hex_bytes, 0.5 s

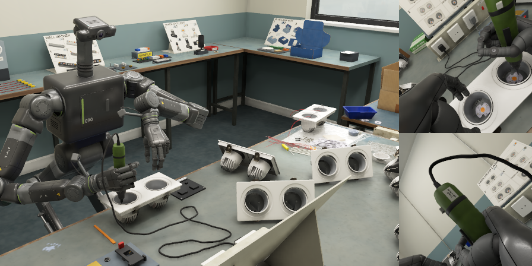R -201 609 1226, 86 -16 48, 41 -35 -84, 0, tips 20 35 120, 19 44 118, 6 45 79, -10 40 76, -24 40 70. L -167 652 1335, -8 100 -5, -50 0 86, 57, tips 15 -10 125, 23 -82 125, 6 -83 125, -10 -40 66, -21 -39 60. Base. Camera 1572, 0 37 93, 100 -1 0

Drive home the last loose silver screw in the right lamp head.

7E27FA802800800800FFF800800800800800800800800800800800800800800800800800800800800800669800800800800800800800800800800800800800800800800800800
